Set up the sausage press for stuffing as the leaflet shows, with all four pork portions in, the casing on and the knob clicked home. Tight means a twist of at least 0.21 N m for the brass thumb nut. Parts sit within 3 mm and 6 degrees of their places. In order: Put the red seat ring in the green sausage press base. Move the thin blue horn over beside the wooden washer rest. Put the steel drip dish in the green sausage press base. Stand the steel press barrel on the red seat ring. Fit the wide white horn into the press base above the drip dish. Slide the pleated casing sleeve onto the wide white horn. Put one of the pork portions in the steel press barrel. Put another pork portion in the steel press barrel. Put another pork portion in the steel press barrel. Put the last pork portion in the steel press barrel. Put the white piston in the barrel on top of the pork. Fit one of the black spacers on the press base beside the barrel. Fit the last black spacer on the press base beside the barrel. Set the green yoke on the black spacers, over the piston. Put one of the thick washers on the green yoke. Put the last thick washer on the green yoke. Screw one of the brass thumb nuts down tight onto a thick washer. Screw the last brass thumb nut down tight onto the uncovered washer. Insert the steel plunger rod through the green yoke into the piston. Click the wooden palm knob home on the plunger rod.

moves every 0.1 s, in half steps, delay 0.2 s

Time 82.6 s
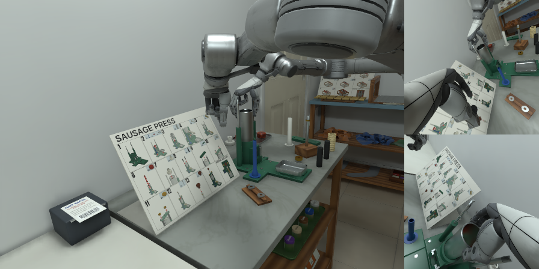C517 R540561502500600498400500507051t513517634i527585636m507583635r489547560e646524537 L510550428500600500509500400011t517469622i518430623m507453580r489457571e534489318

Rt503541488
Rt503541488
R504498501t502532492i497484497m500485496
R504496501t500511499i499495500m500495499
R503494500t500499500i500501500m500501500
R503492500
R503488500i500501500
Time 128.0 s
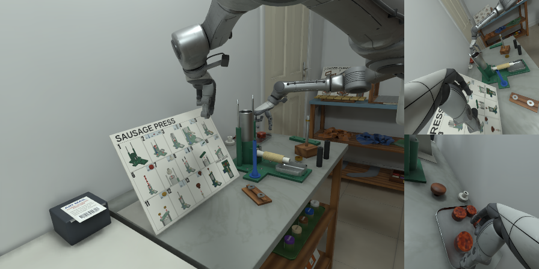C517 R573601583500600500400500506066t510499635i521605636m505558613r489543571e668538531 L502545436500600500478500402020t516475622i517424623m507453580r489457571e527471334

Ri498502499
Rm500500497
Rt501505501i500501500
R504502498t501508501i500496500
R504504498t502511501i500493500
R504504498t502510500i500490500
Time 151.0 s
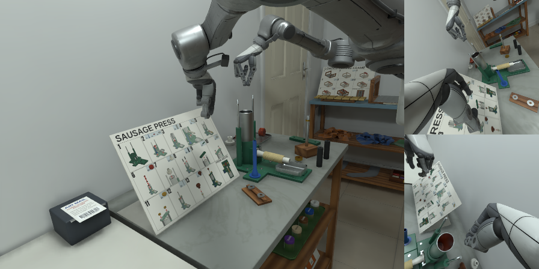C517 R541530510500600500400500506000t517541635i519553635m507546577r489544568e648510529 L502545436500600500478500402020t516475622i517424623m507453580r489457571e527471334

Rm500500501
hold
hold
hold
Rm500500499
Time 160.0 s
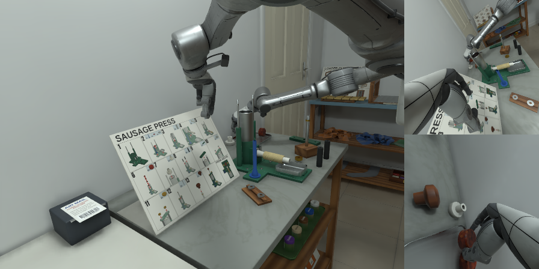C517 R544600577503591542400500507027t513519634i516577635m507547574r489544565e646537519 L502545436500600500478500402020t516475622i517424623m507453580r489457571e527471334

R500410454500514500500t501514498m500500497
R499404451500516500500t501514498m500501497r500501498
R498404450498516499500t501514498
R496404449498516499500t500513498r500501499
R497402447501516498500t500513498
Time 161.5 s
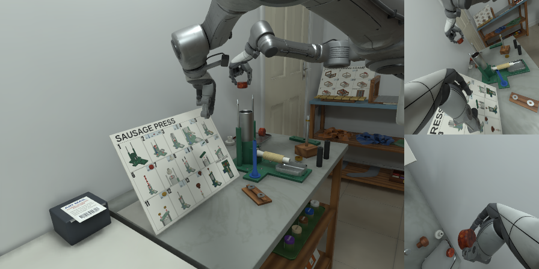C517 R541531535519591538412498548027t513519634i516577635m507548568r489546560e638509522 L502545436500600500478500402020t516475622i517424623m507453580r489457571e527471334

R495508405500516500500t500513498i502486497e464436464
R498512417498514499500t500513498e467448463
R499508434498510499500t500513498e473452465
R499506451498506499500t499513498e479462471
R501504467498504499500t499513498e484472477
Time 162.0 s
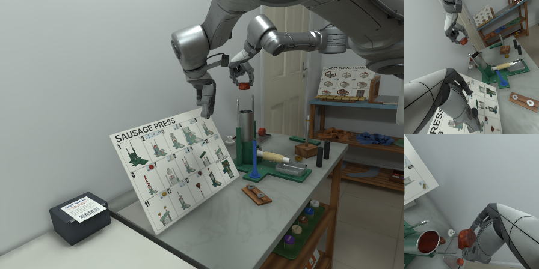C517 R539531510525590535420499561027t513519634i517577635m507548568r489546560e629494513 L502545436500600500478500402020t516475622i517424623m507453580r489457571e527471334

R502500479t499513498e490474483
R503500488499502502500t499513498e491490489
R503496492t499513498e493500493
Rt499513498e495500494
Rt499513498
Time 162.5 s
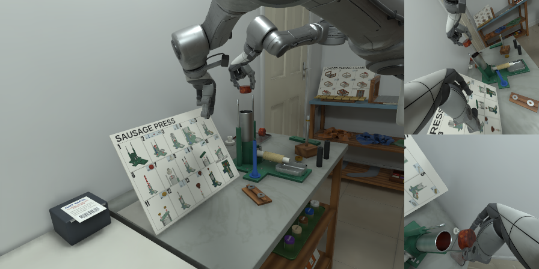C517 R539533501527591533423499564027t513519634i517577635m507548568r489546560e626486509 L502545436500600500478500402020t516475622i517424623m507453580r489457571e527471334

R503498499t499513498
Rt499513498
Rt499513498
Rt499513498
Rt499513498
Rt499513498
Rt499513498
R503498502t499513498
Rt499513498
Rt499513498
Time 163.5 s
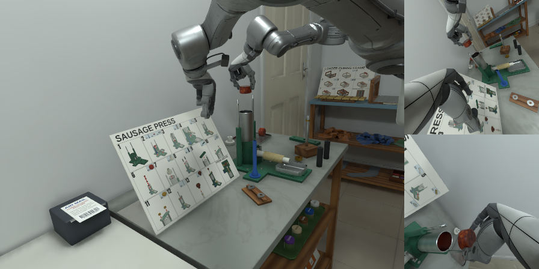C517 R539533501526591533423499564027t513519634i517577635m507548568r489546560e626486508 L502545436500600500478500402020t516475622i517424623m507453580r489457571e527471334

Rt499513498
Rt499513498
R503500499t499513498
R503512499t499513498
R504526498502500501500t499513498
R504542498502500504500t499513498
R504554498t499513498
R504552498502500504500t499513498
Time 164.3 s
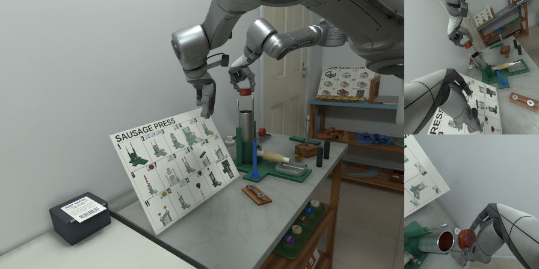C517 R539536501526591533423499564027t513519634i517577635m507548568r489546560e626488509 L502545436500600500478500402020t516475622i517424623m507453580r489457571e527471334

R504546498t499513498
R504542498501500503500t499513498
R503538499t499513498e498518499
R503526499t499513498e497512498
R503512499t499513498
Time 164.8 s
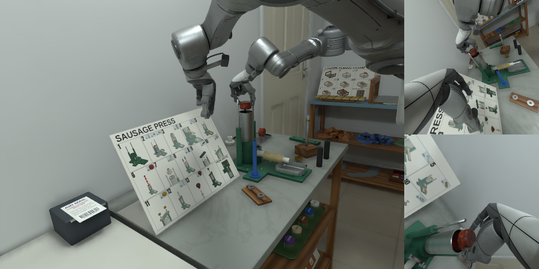C517 R538549501524591534423496564027t513519634i517577635m507548568r489546560e626497510 L502545436500600500478500402020t516475622i517424623m507453580r489457571e527471334

R504506498t499513498
R504504501t499513498
Rt499513498
R503498499t499513498
Rt499513498
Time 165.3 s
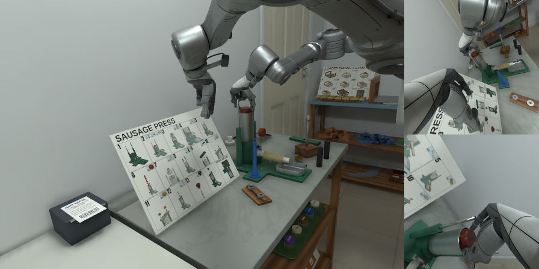C517 R538554501523591534423496564027t513519634i517577635m507548568r489546560e626499510 L502545436500600500478500402020t516475622i517424623m507453580r489457571e527471334

Rt499513498
Rt499513498
Rt499513498
Rt499513498
R502498497507500497500t499513498
R502498494512500493500t499513498
R502500494514500490500t499513498
R502500494513500492500t499513498
R502498497509500497500t499513498
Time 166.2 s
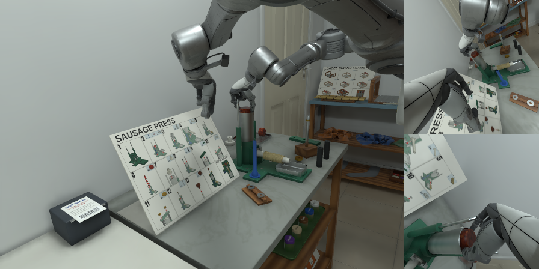C517 R538554501526589538423495564027t513519634i517577635m507548568r489546560e624499508 L502545436500600500478500402020t516475622i517424623m507453580r489457571e527471334

Rt499513498
Rt499513498
Rt499513498
Rt499510499i501490498
Rt500503500i501496500
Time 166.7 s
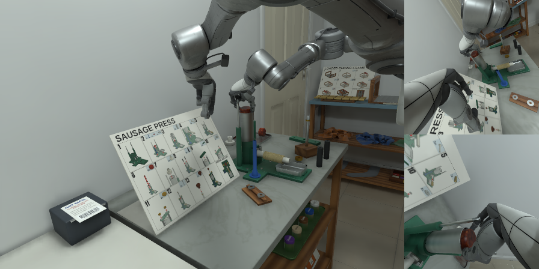C517 R538554500529585544423493563027t513519634i517577635m507548568r489546560e622498505 L502545436500600500478500402020t516475622i517424623m507453580r489457571e527471334

Rt500499500i500501500
hold
Ri500501500
Rt500499500
Rt500498500i500502500
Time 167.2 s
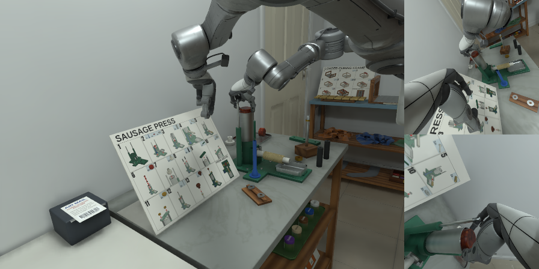C517 R538554500529585544423493563031t513517634i517579636m507548568r489546560e622498505 L502545436500600500478500402020t516475622i517424623m507453580r489457571e527471334

Rt499494500i500509500m500499503r500499503
Rt499492500i500512500m500499507r500498506
Rt498490500i499513500m500498508r500498508
Rt498490500i499511500m500500507r500498507
Rt498489500i499510500m500500505r500499505
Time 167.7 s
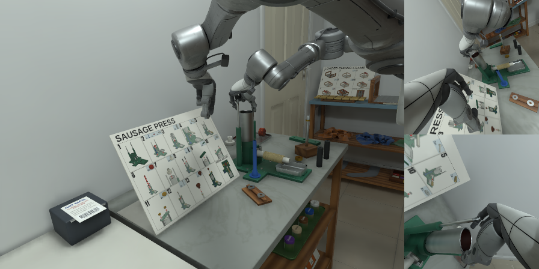C517 R538554500529585544423493563041t512511634i517589636m507547573r489545564e622498505 L502545436500600500478500402020t516475622i517424623m507453580r489457571e527471334

Rt498489499i500510499
Rt499494500i500511499m500500502
Rt499493500i501507500r500500501
Rt499494500i500504500
Rt499495499i500504499
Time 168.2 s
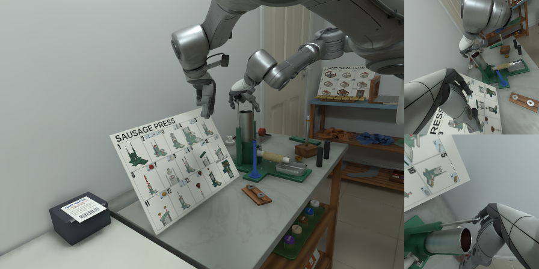C517 R538554500529585544423493563065t510496634i516607635m507547579r489543571e622498505 L502545436500600500478500402020t516475622i517424623m507453580r489457571e527471334

hold
R502494497t501504501i500501500
R497482491t501508501i500495500
R494468484t502511501i500492501
R494454484t502511500i500490500
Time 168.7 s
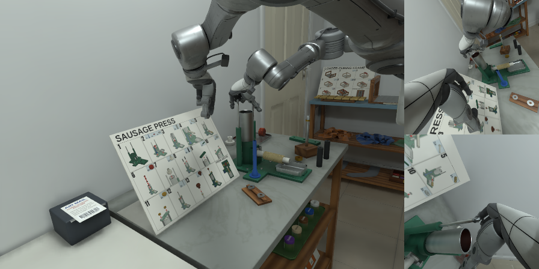C517 R538554500529585544423493563070t509492634i516609635m507547580r489543571e622498505 L502545436500600500478500402020t516475622i517424623m507453580r489457571e527471334

R504448493497498501500t502510500i500490500
R529454522491494503500t502509500i500490500e532474541
R551466554487492505500t500502500i500499500e558476571
R565474575484492506500t500499500i500501500
R572476583484490506500t500501500i500499500
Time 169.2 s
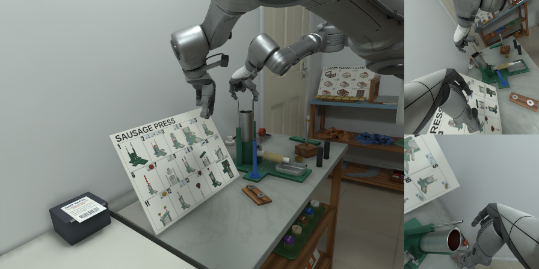C517 R540543501526587541421495561046t512508634i516593636m507547580r489543571e624492507 L501545436500600500478500402020t516475622i517424623m507453580r489457571e527471334

R575478585483490508500t501503500
R576480583483492508500
R576478583484492506500t500499500i500501500e608504566
R575478585484490506500t500505500i500495500m500500499r500500499e610498555
R575480585481490507500t500500499i500500499m500500501r500501500e611500546
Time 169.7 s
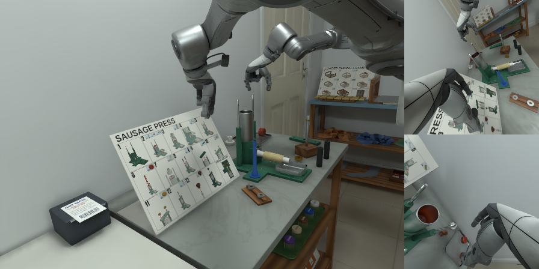C517 R558537522516594530416497554043t512510634i516593636m507547580r489543571e650492530 L502545436500600500478500402020t516475622i517424623m507453580r489457571e527471334

R575480585481490507500t500499500i500501500r500501500
R574478584483490508500t500498500i500501500r500500501
R574480584483490508500t500500501i500499500
R572478583483490508500t500501500
R570480579484492506500t500501500
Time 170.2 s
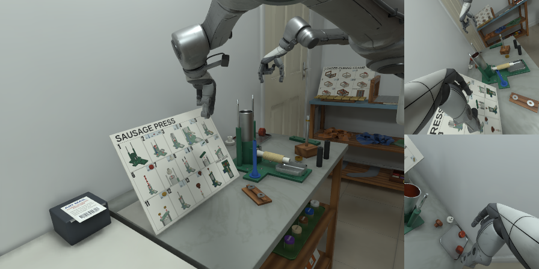C517 R578532545508598515411500546044t512510634i516592636m507547581r489544572e681492542 L502545436500600500478500402020t516475622i517424623m507453580r489457571e527471334

R564482570487492505500e571494502
R553484558489494505500
R542488545492496504500
R529492532493496503500
R518494520
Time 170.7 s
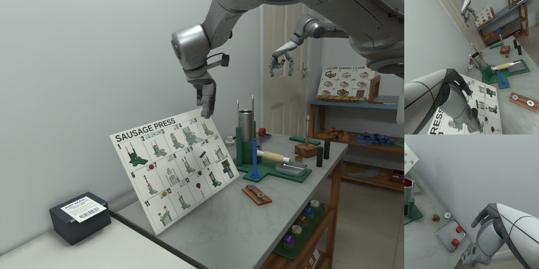C517 R593528563502600503408500539042t512511634i516591635m507547581r489544572e703492544 L502544436500600500478500402020t516475622i517424623m507453580r489457571e527471334

R512496511497500501500
R508498506
R506498502
hold
hold
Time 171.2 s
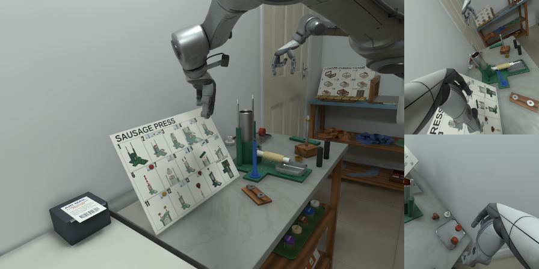C517 R597527567501600500407501537042t512511634i516591635m507547581r489544572e707492544 L502545436500600500478500402020t516475622i517424623m507453580r489457571e527471334

R503498499
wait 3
B500500506
B500500520
B500500537
B500499552
B499499561
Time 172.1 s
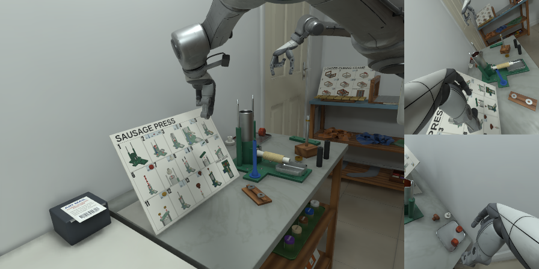C517 R593527566501600500406501535042t512511634i516591635m507547581r489544572e703492545 L501544432500600500481500402020t516475622i517424623m507453580r489457571e528471330

B499499563
B500499560
B500500552
B500500538
B500500521
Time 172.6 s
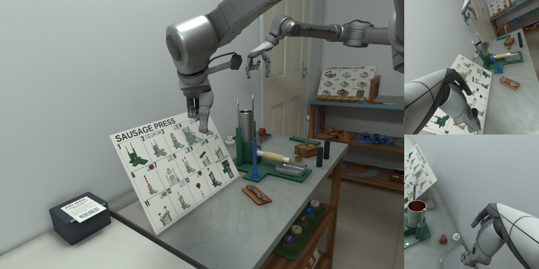C517 R559527546501600500401501514042t512511634i516591635m507547581r489544572e671492550 L498545396500600500502500400020t516475622i517424623m507453580r489457571e547471303

hold
hold
hold
hold
hold
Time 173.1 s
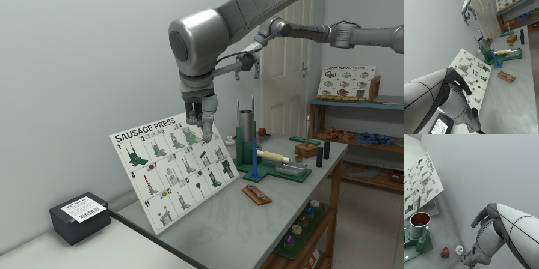C517 R548527539501600500400501507042t512511634i516591635m507547581r489544572e660492551 L498544384500600500510500400020t516475622i517424623m507453580r489457571e554471295

hold
hold
R504498499
R514498492500506500500
R527498482500512500500
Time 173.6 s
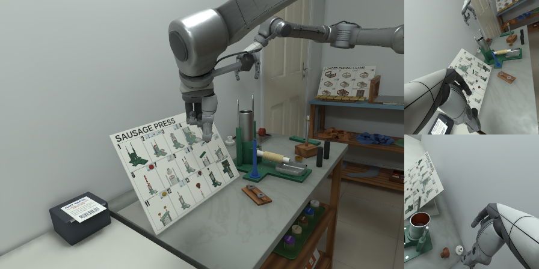C517 R548527539501600500400501507042t512511634i516591635m507547581r489544572e660492551 L498545384500600500509500400020t516475622i517424623m507453580r489457571e554471295

R538500473500520500500
R545504470500526500500
R548512473500532500500
R545520483500536500500
R536528497500536500500
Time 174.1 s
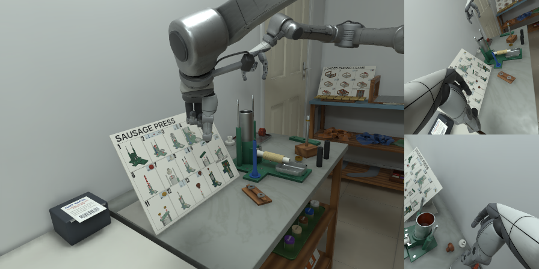C517 R556528533500600500403500524042t512511634i516591635m507547581r489544572e665491552 L498545384500600500509500400020t516475622i517424623m507453580r489457571e554471295

R525536513499536498500
R513544530499536498500
R504552545500536500500
R496560556502538499500
R491562563502538499500e476530498
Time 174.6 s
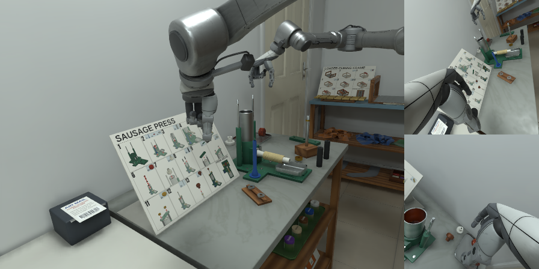C517 R563538536500600500417501556042t512511634i516591635m507547581r489544572e668496553 L498545384500600500509500400020t516475622i517424623m507453580r489457571e554471295

R489564564501538502500
R489564564501536502500
R489564567503536500500
R489562567503538500500
R489564567501538502500
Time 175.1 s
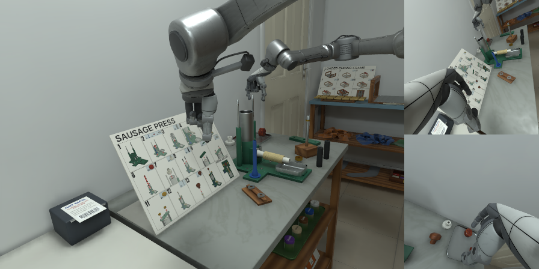C517 R559555553501600499441501581042t512511634i516591635m507547581r489544572e664505552 L498545384500600500509500400020t516475622i517424623m507453580r489457571e554471295

R487564565501538502500
R490564566503538500500e455534482
R489562567503536500500e450534478
R487560565501536502500e445534474
R489564564501538502500
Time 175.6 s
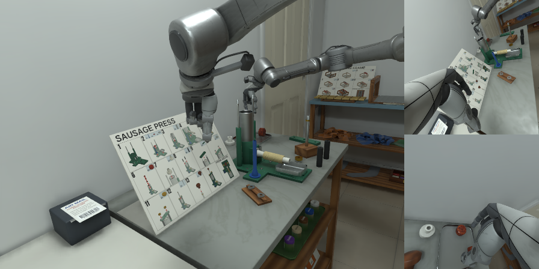C517 R556572571501600499474501596042t512511634i516591635m507547581r489544572e654515548 L498544384500600500509500400020t516475622i517424623m507453580r489457571e554471295

R489562564503536500500
R489560561503534500500
R491556550503530500500
R494554538504524502500
R497546522504514502500
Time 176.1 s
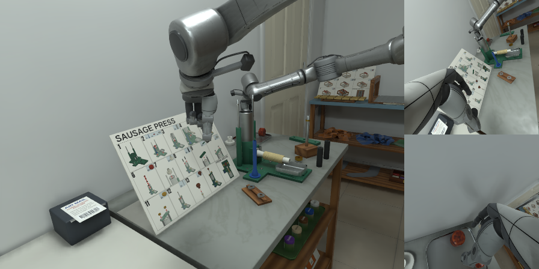C517 R552590588501600499507501600042t512511634i516591635m507547581r489544572e638524539 L498545384500600500509500400020t516475622i517424623m507453580r489457571e554471295

R500536510503506500500
R502524503501502502500
R503514500501502502500
R503506500
R503502500
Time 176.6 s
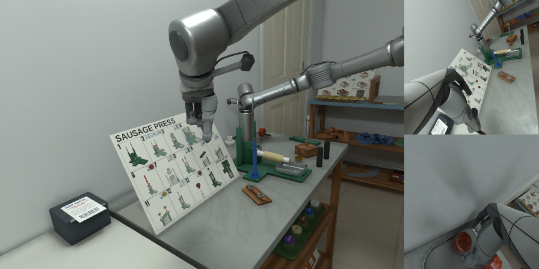C517 R551600593500600500517500599042t512511634i516591635m507547581r489544572e628531530 L498545384500600500509500400020t516475622i517424623m507453580r489457571e554471295

R503500498
R503500498
hold
hold
hold
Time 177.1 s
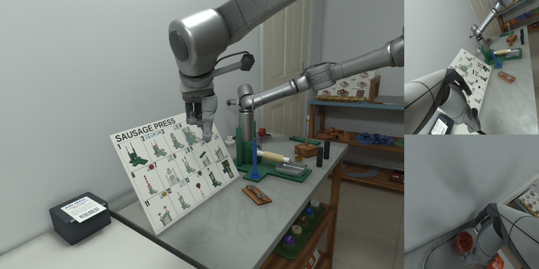C517 R551601593500600500517500599042t512511634i516591635m507547581r489544572e627532529 L498545384500600500509500400020t516475622i517424623m507453580r489457571e554471295

hold
hold
R503498498
hold
R503498498
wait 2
R506508498
R507518499
R506522501
R504520499
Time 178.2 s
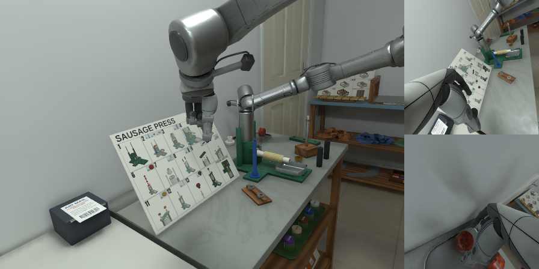C517 R551603592500600500517500599042t512511634i516591635m507547581r489544572e627532529 L498545384500600500509500400020t516475622i517424623m507453580r489457571e554471295

R504514499
R504510499
hold
hold
hold
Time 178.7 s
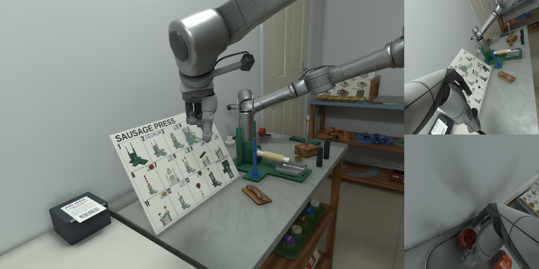C517 R551607593500600500517500599042t512511634i516591635m507547581r489544572e625535526 L498545384500600500509500400020t516475622i517424623m507453580r489457571e554471295

Rt500501500i500496500
Rt500502500i500495500
Ri500495500
Rt500502500i500495500
Rt500502500i500495500
Ri500495500
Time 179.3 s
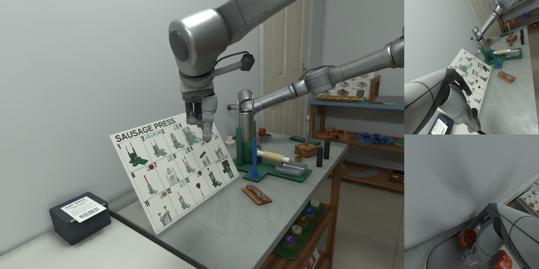C517 R551607593500600500517500599038t512512634i516586635m507547581r489544572e625535526 L498545384500600500509500400020t516475622i517424623m507453580r489457571e554471295

Rt500502500i500495500
Rt501502500i500495500
Rt501503500i500495500
Rt501504500i500495500
Rt500501500i500499500
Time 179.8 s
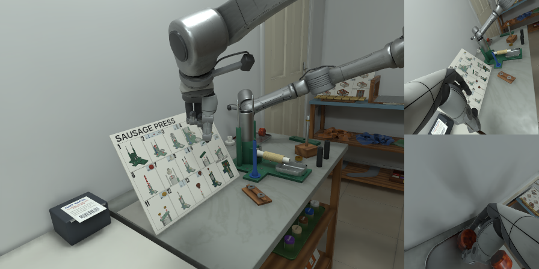C517 R551607593500600500517500599032t513515634i516578636m507547581r489544572e625535526 L498545384500600500509500400020t516475622i517424623m507453580r489457571e554471295

Rt500506500i500494499m500500498r500500499
Rt500511499i501489498m500500496r500500497
Rt501515498i502485497
R505490496t501514498m500500496r500500497
R505474496t501516497i502484496m500500497r500500497
R504458495t501516497m500500497r500500497e510474520
R503446488t501515497m500500497r500500497
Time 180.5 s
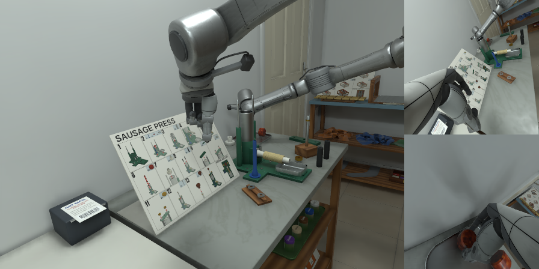C517 R551606592500600500517500599028t513517634i517576636m507547576r489544568e625535527 L498545384500600500509500400020t516475622i517424623m507453580r489457571e554471295

R500436474t501515498m500500497r500500497
R497430457t501515498m500500497r500501497
R496426442t501515498m500500497r500501497
R496422432t501515498m500500497r500501497
R494420426t501515498m500501498r500501498e501464512
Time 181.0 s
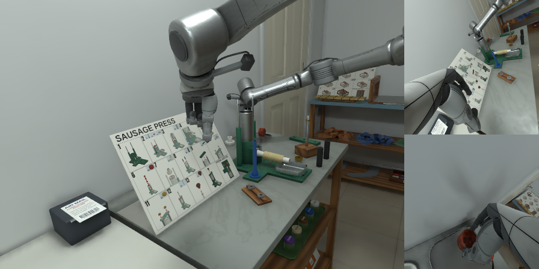C517 R550591585500600501517499599027t513518634i517575635m507547571r489544563e632527535 L498545384500600500509500400020t516475622i517424623m507453580r489457571e554471295

R492418425t501515498m500501498e492462506
R491418426t501516498m500501499r500502499e487464500
R491418426t501516498m500501499e482466496
R492420425t501515498e479468493
R492418425t501515498e477450493
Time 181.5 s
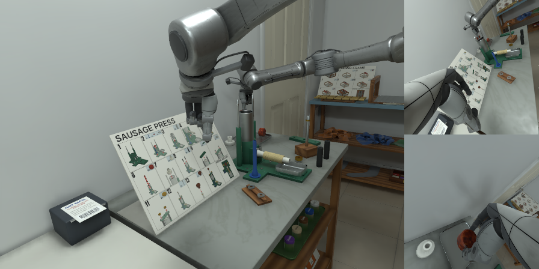C517 R548569566499600501517499599028t513518634i517575635m507548568r489546561e635518539 L498545384500600500509500400020t516475622i517424623m507453580r489457571e554471295

R492418425t501515498e474422492
R494416426t501515498e473406491
R492416425t501515498e474398482
R492418425t501515498e472390474
R492424421t501515498e469390463
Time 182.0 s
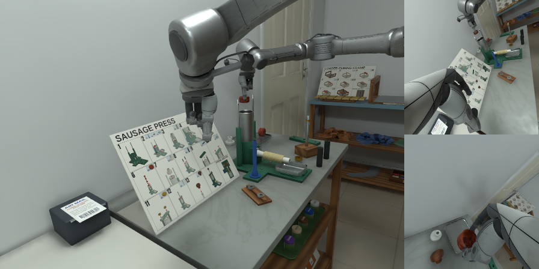C517 R545548546499600501517499599028t513518634i517575635m507549568r489547560e630502538 L498544384500600500509500400020t516475622i517424623m507453580r489457571e554471295

R492430415t501516498e470394455
R491444406t501516498e467400445
R490462402t501515498e463410435
R489480405t500515498e465422431
R491494416t500515497e465444436
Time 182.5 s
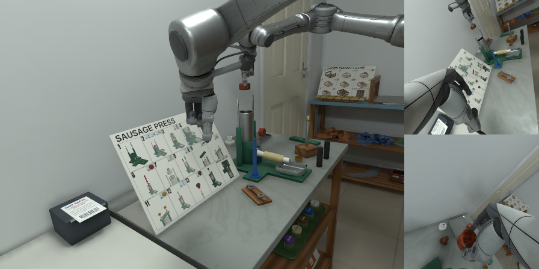C517 R543532523500600501517499599028t513518634i517575635m507549568r489547560e624473529 L498545384500600500509500400020t516475622i517424623m507453580r489457571e554471295

R494504434t500515497e470478455
R498508451t500515498e476498473
R501508469t500515498e481504482
R501504482t500515498
R501500489t500516498
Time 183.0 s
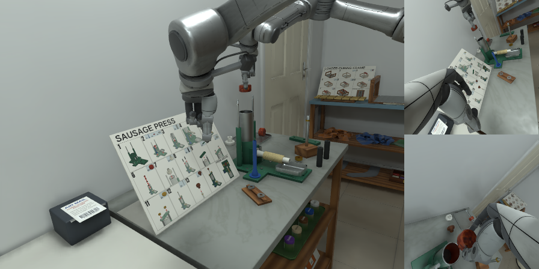C517 R540532504500600500517500599028t513518634i517575635m507549568r489547560e616461515 L498545384500600500509500400020t516475622i517424623m507453580r489457571e554471295

R502500493t500516498
Rt500516498
R504498499t500516498
Rt500516497
Rt500516497
Rt500515497
Rt500515498
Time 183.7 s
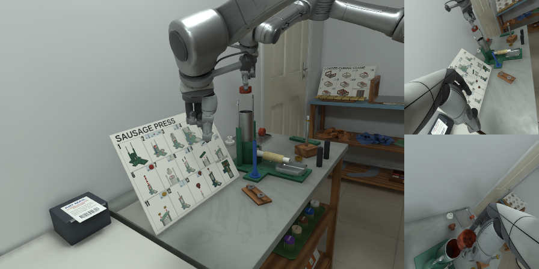C517 R540532502500600500517500599028t513518634i517575635m507549568r489547560e614461514 L498545384500600500509500400020t516475622i517424623m507453580r489457571e554471295

Rt500515498
Rt500515498
Rt500516498
Rt500516498
Rt500516498
Rt500516498
Rt500515497
Rt500515497
R503502500t500516497
R504514502t500515498
R504528502t500515498
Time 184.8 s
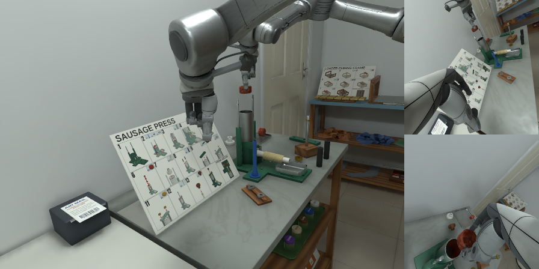C517 R540532502500600500517500599028t513518634i517575635m507549568r489547560e614461514 L498545384500600500509500400020t516475622i517424623m507453580r489457571e554471295

R502542503501500502500t500515498
R502552503503500500500t500516498
R504554502t500516498
R504546502t500516498
R504542502501500502500t500515498
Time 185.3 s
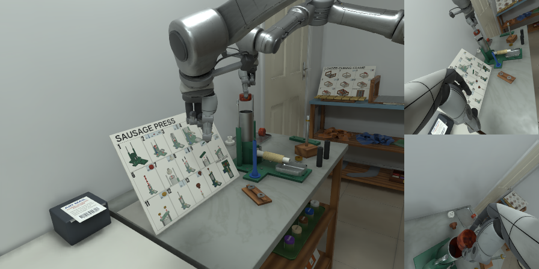C517 R540542503500600501517499599028t513518634i517575635m507549568r489547560e613467515 L498545384500600500509500400020t516475622i517424623m507453580r489457571e554471295

R504538502t500515497
R504528499t500516497e491516495
R504514499t500516498
R503504500t500515498
R503502500t500515498
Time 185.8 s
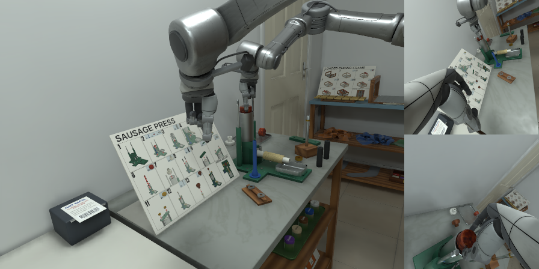C517 R540553503500600502517498599028t513518634i517575635m507549568r489547560e611473515 L498545384500600500509500400020t516475622i517424623m507453580r489457571e554471295

Rt500516498
Rt500516498
Rt500516498
Rt500515497
Rt500515497
R503498500t500516497
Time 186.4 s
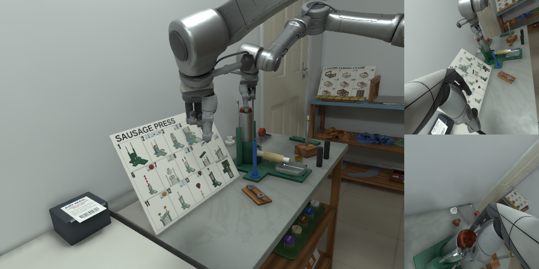C517 R540554503500600502517498599028t513518634i517575635m507549568r489547560e610474515 L498545384500600500509500400020t516475622i517424623m507453580r489457571e554471295

Rt499512499i501489498
Rt500504500i501496500
Rt500499500i500501500
hold
Rt500499500
Ri500500499
